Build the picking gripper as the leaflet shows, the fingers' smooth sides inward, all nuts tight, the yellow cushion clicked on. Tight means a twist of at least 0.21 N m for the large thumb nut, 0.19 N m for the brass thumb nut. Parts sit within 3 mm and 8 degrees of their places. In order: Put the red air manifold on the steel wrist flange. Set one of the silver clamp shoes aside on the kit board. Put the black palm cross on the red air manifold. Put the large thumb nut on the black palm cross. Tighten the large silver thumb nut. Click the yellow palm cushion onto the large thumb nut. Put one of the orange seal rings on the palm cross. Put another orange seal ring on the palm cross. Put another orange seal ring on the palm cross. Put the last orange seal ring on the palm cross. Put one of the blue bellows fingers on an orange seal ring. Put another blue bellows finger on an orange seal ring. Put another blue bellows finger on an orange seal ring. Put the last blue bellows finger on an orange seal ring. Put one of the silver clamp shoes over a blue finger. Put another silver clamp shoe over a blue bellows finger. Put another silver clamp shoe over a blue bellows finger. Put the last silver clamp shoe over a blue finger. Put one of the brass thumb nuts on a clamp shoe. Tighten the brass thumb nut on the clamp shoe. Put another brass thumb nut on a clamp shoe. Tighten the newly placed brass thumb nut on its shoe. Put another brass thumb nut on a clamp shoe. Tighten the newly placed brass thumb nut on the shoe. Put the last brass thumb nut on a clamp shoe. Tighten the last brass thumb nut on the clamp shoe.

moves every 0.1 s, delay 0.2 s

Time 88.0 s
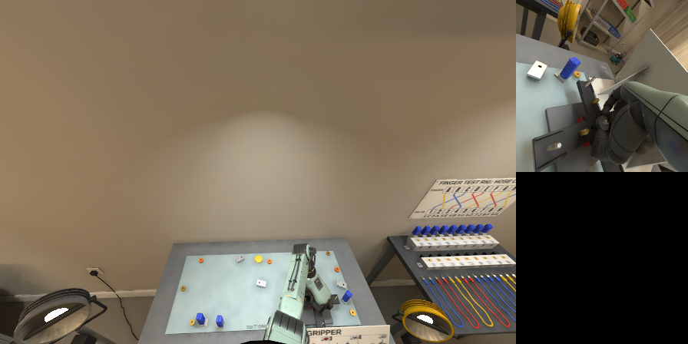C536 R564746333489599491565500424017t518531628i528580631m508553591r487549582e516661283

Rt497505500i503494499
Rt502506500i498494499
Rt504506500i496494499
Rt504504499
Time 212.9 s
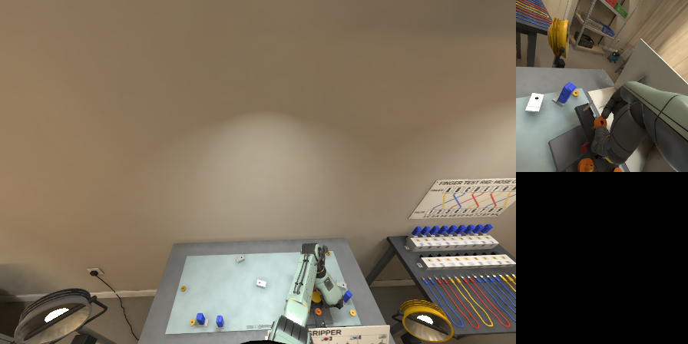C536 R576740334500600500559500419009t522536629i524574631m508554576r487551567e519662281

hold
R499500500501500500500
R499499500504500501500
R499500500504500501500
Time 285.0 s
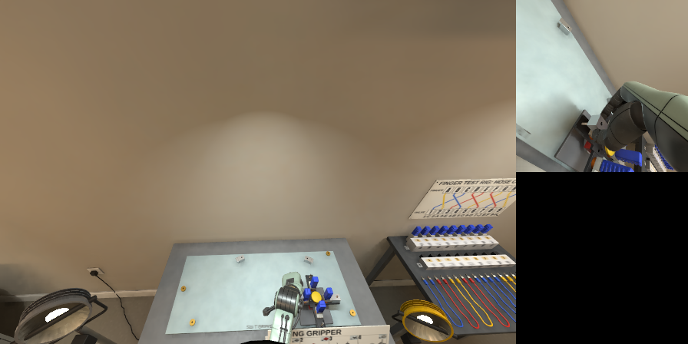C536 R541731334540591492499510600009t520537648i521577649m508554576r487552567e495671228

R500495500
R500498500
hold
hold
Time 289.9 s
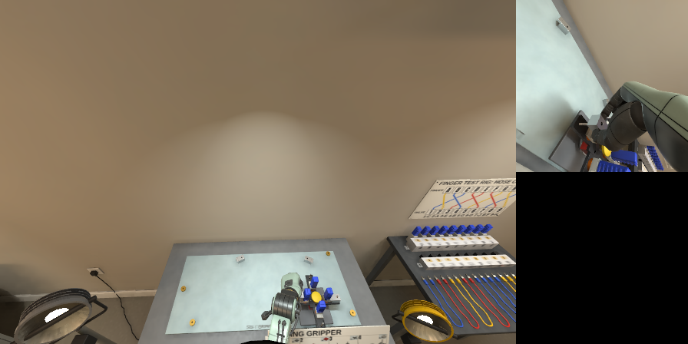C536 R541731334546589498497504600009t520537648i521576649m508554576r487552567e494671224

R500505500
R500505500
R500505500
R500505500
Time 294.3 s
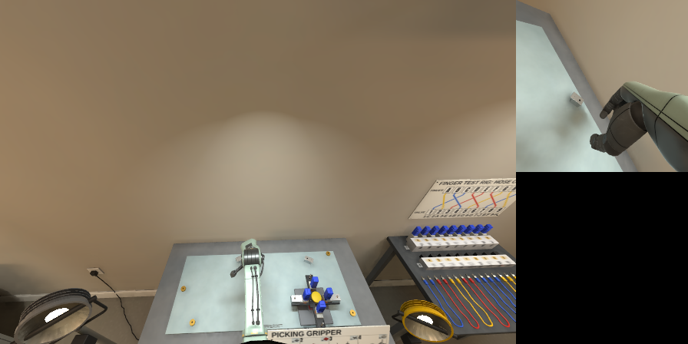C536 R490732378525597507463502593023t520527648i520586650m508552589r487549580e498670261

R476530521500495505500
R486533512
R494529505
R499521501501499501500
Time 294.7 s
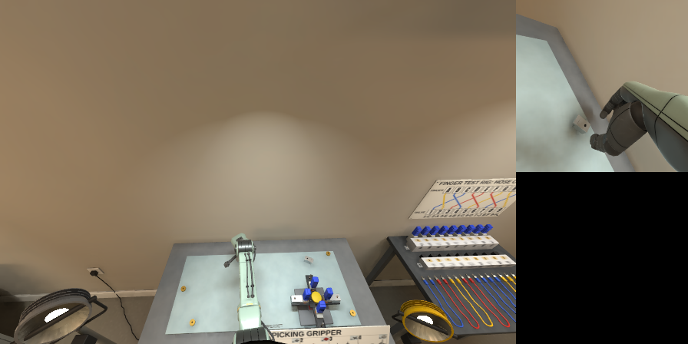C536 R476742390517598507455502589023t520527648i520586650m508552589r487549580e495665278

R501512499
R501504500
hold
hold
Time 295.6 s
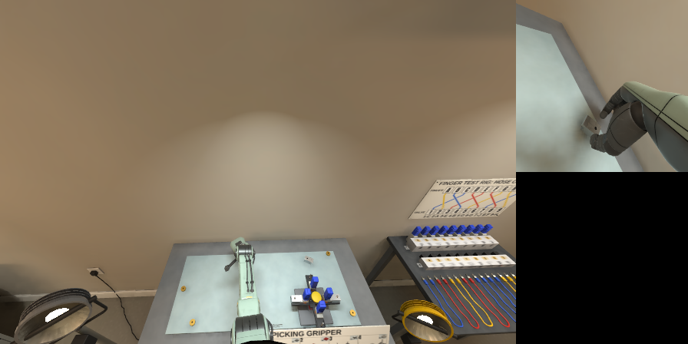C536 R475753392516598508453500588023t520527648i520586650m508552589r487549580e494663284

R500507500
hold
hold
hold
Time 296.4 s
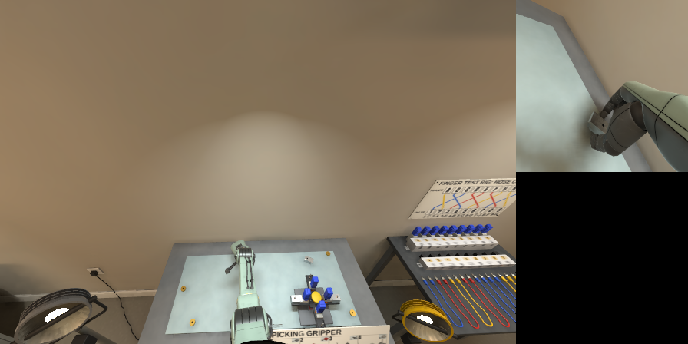C536 R475759392516598508454500589023t520527648i520586650m508552589r487549580e494661287

Rt499503500i500496500
Rt499503500i500496500
Ri501496500
Rt500503500i500495500
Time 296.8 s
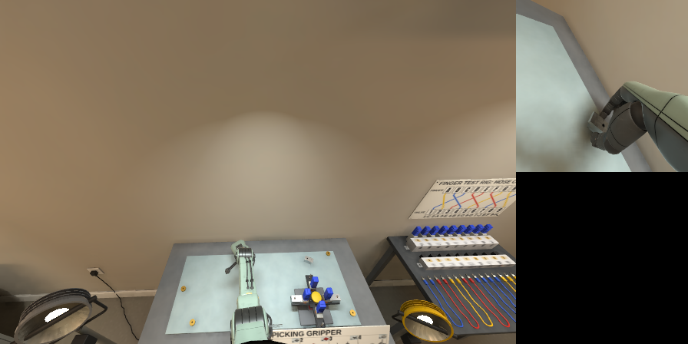C536 R475759392516598508454500589017t520531648i520581650m508552589r487549580e494661287

Rt500503500i500495500
Rt500503500i500495500
Rt500502500i500497499
Rt501508498i501491497m500500497r500500497
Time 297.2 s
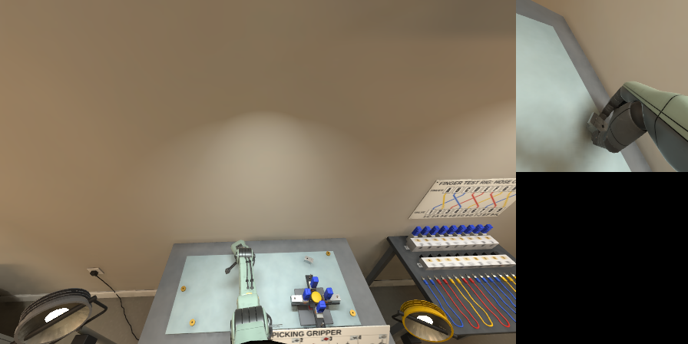C536 R475759392516598508454500589011t519534648i521577650m508552589r487549580e494661287

Rt502515496i503485495m500499496r500500496
Rt502517495i503484495m500500496
Rt502517495i503483495m500500496r500500497
Rm500500496r500500497
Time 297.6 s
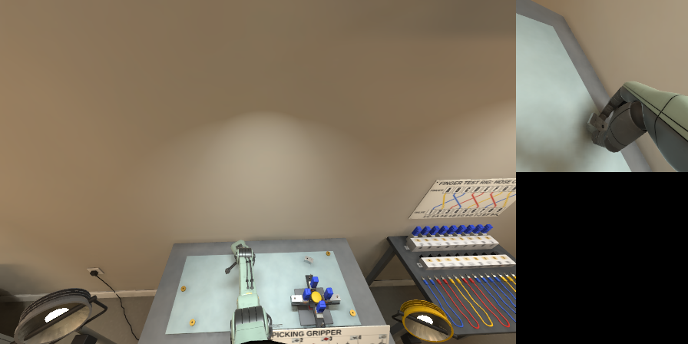C536 R475759392516598508454500589009t519535648i521575650m508552587r487549577e494661287

Rm500500496r500500497
Rm500500496r500500497
R500495500m500500496r500501497
R500485500
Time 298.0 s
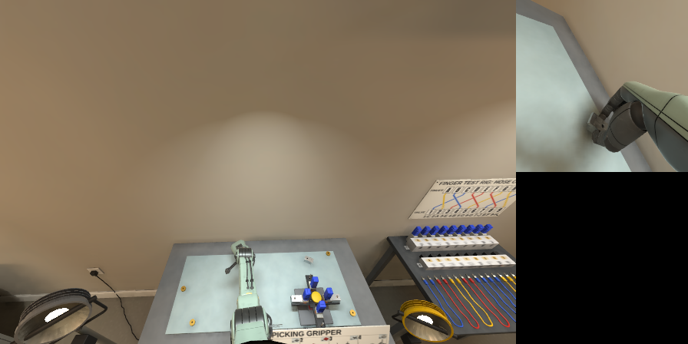C536 R475759392516598508454500589009t519535648i522575650m508552582r487549573e494661287

R501474500m500501497r500501497
R502464499500501500500
R503458497500502500500
R505454495500503500500m500501499r500502499
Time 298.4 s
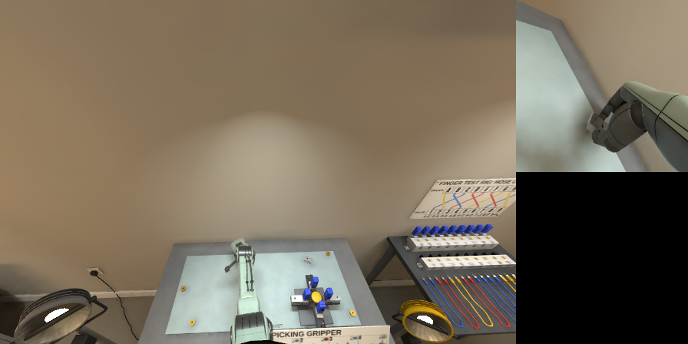C536 R475753391516598508454500589009t519535648i522575650m508552578r487550570e494663283

R508452493499505500500
R513451489499509500500
R518453484499512500500
R523459479499515500500
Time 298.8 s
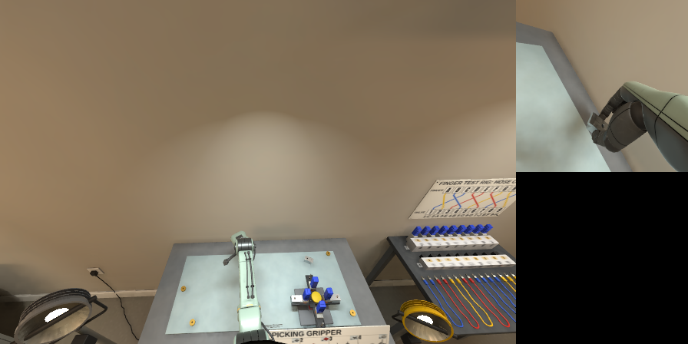C536 R477733389516598508458500591010t519535648i522575650m508554576r487552568e496667275

R526465476499518499500
R528473475499519499500
R528479475499519499500
R529485475499520499500
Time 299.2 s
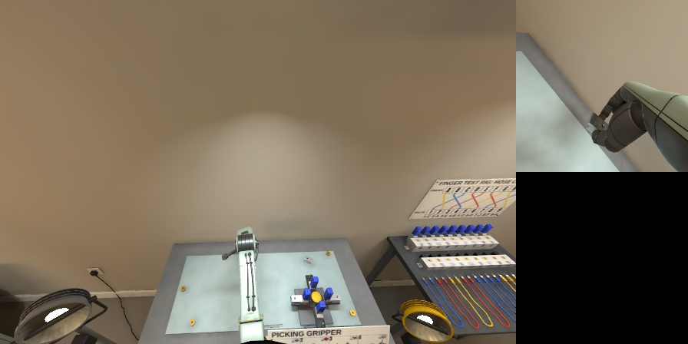C536 R487715380517599504479500598010t519535648i522575650m508554576r487552568e497669265

R529488475499520500500
R529490475499519500500
R529492474499519499500
R529494474499519499500
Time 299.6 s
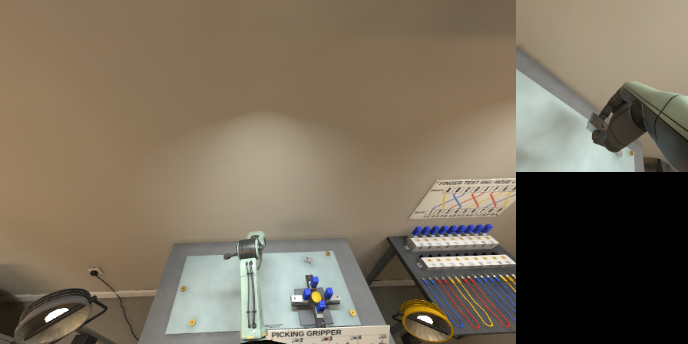C536 R499707369517599499509500600010t519535648i522575650m508554576r487552568e499671256

R530495475499519499500
R530496475499519499500
R530497475499520499500
R530498475500520499500
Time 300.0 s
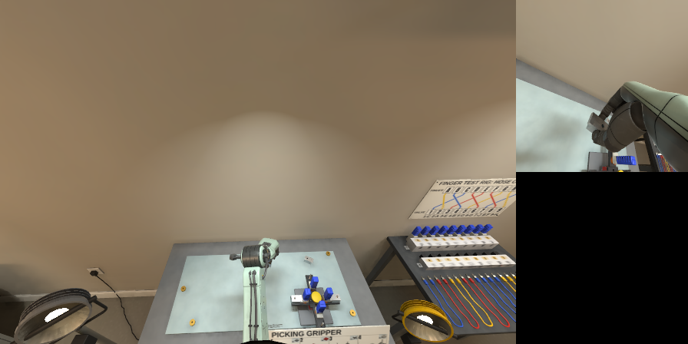C536 R512704357515599494536500593010t519535648i522575650m508554576r487552568e499672249

R530499475500519499500t503516496
R530500474499519499500
R531500474499519499500
R531501475499519500500
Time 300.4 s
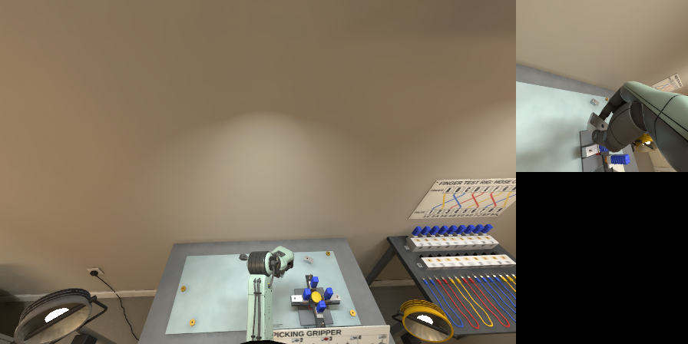C536 R525703346513599490562500579010t520535648i522575650m508554576r487552568e500672243

R531502475499519500500
R531503474499519499500
R531504474499519499500
R531505474499520499500
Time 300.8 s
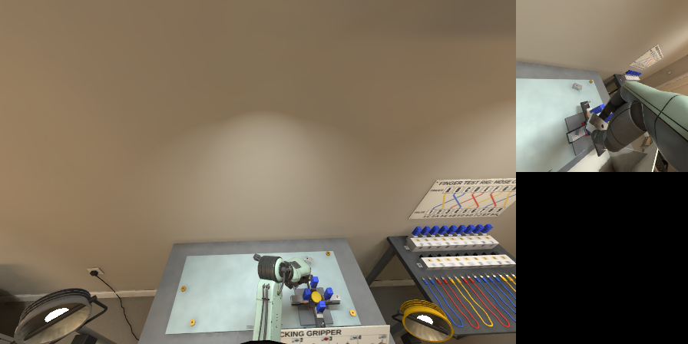C536 R538703335509599486581501558010t520535648i522574650m508554576r487552568e500672240

R531507475499520499500
R532510475499519499500
R532515474499518499500
R530524475500518499500
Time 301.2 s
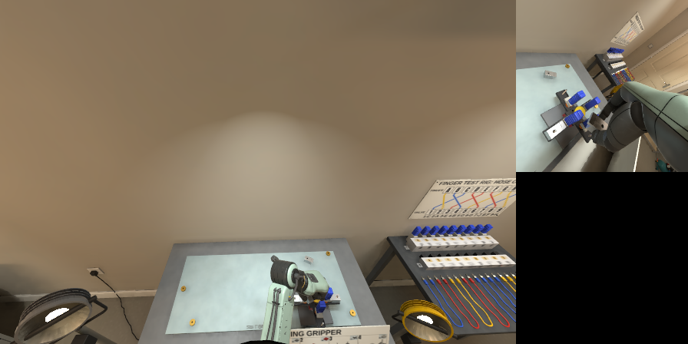C536 R551705323505599484595501532010t520535648i522574650m508554576r487552568e499672239

R526533479500516499500
R516538487499510499500
R507538495
R502532500500501499500
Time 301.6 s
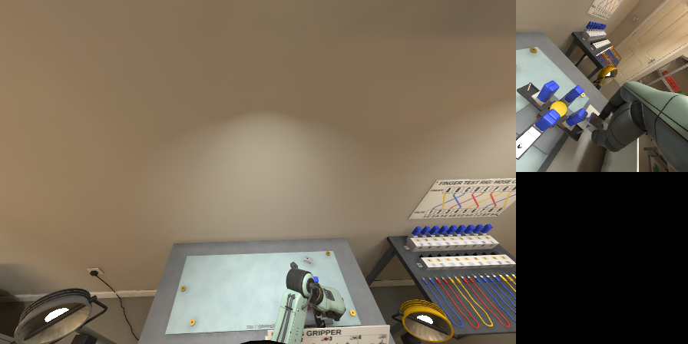C536 R564715312500599483600501506010t520535648i522574650m508554576r487552568e499672239

R500521501
R499510501
hold
hold
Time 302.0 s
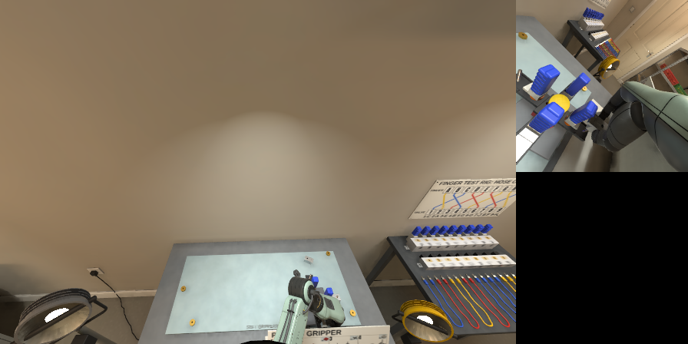C536 R565729311500598482600500502010t520535648i522574650m508554576r487552568e499672238

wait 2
R501500500
R501501500501499500500
R501502501502498499500
R500504500
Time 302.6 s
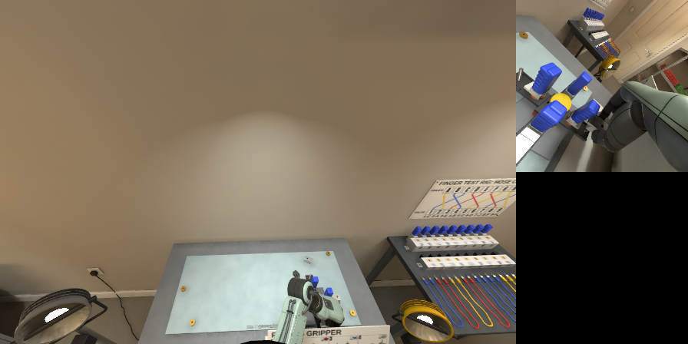C536 R565730311500598483600500503010t520535648i522574650m508554576r487552568e498672238

R500505500
R500505500
R500505500
R500505500
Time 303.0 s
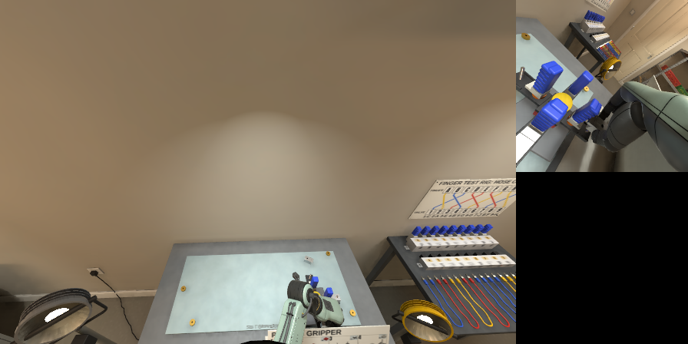C536 R566731312501599484600499504010t520535648i522574650m508554576r487552568e498672237

R500505500
R500505500
R500505500
R500505500
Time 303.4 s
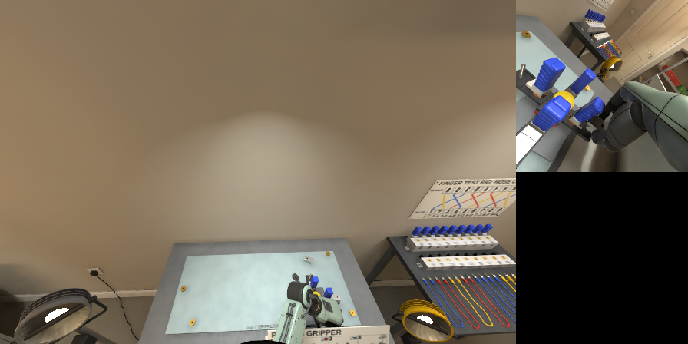C536 R566734312501599484600499504010t520535648i522574650m508554576r487552568e498672237

R500505500
R500505500
R500505500
R500505500
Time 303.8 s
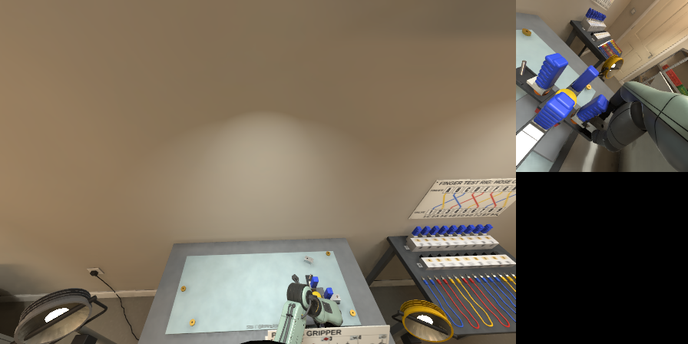C536 R566736312501599484600499504010t520535648i522574650m508554576r487552568e498672237

R500505500
R500505500
R500505500
R500505500
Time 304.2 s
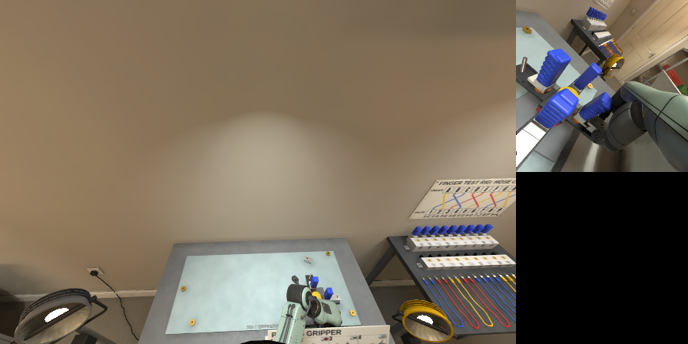C536 R566738312502599484600499504010t520535648i522574650m508554576r487552568e498672238

R500504500
R500503500
hold
hold
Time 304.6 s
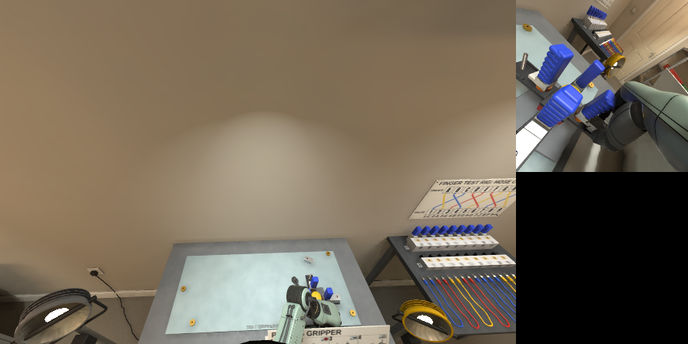C536 R566741312502599484600499504010t520535648i522574650m508554576r487552568e498672238

R500500500t502511497i501490497
Rt500503499i500497499
Rt500499500i500501500
R500499500
Rt500499500i500501500
R500497500
R500491500t500497500i500503500
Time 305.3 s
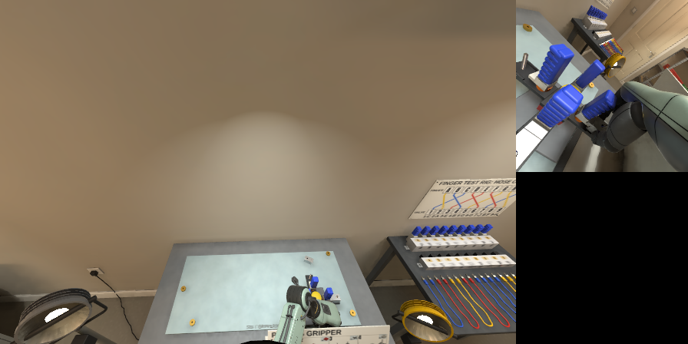C536 R566740312502599484600499504013t520533648i521576650m508554576r487552568e498672238

R500484500t500492500i499508500m500499505r500498504
R500472500t500493500m500499507r500499506
R500462502499499500500t500497500i499505500m500500507r500499506
R500456511498496500500i499502500m500500507r500499506
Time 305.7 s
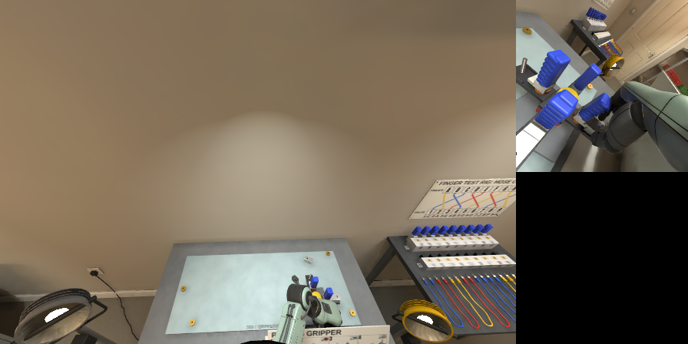C536 R566737312502599485600499504018t520530648i521580650m508553577r487551569e498672237

R501456522498492500500m500500506r500498505
R502464533497488500500m500499504r500498504
R502473543495484500500m499500502
R502482548495482499500m499500502
